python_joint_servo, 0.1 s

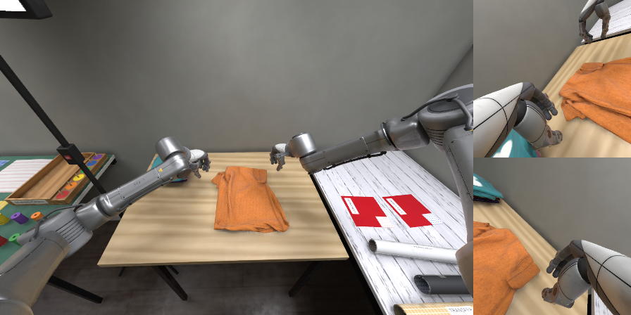R joints 90 54 -123 98 29 -27 101, 733 -207 123, 4 2 -100, 98 21 5, 29, tips 15 28 135, 25 73 136, 6 73 135, -11 74 131. L joints 42 39 -45 104 39 -66 30, 694 137 124, 4 -2 -100, -87 48 -4, 30, tips 15 -27 135, 25 -74 135, 6 -73 135, -11 -74 131. Torso joints 748. Base. Camera 142 -3 676, 76 -2 -65, -3 -100 0
right.servo_j([1.575, 0.947, -2.147, 1.706, 0.502, -0.477, 1.760])
right.gripper.move(0.029)
right.move_thumb(0.015, 0.028, 0.135)
right.move_index(0.025, 0.073, 0.136)
right.move_middle(0.006, 0.073, 0.135)
right.move_ring(-0.011, 0.074, 0.131)
left.servo_j([0.738, 0.688, -0.788, 1.814, 0.688, -1.158, 0.529])
left.gripper.move(0.030)
left.move_thumb(0.015, -0.027, 0.135)
left.move_index(0.025, -0.074, 0.135)
left.move_middle(0.006, -0.073, 0.135)
left.move_ring(-0.011, -0.074, 0.131)
torso.move(0.748)
base.move(0.000, 0.000, 0.000)

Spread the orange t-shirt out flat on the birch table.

right.servo_j([1.569, 0.850, -2.130, 1.637, 0.574, -0.542, 1.791])
right.gripper.move(0.028)
right.move_thumb(0.015, 0.028, 0.134)
right.move_middle(0.007, 0.073, 0.135)
left.servo_j([0.758, 0.625, -0.802, 1.732, 0.625, -1.157, 0.577])
left.move_thumb(0.015, -0.028, 0.135)
left.move_middle(0.006, -0.074, 0.135)
left.move_ring(-0.011, -0.075, 0.131)
